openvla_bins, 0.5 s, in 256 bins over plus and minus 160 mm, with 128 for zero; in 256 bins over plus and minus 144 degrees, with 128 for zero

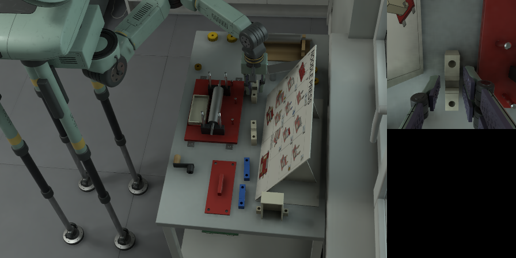R 213 -145 1974, 10 59 80, -99 -5 16, 30. Base. Camera 1560, -11 -59 -80

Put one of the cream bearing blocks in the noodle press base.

129 130 131 128 128 128 18 128 128 128
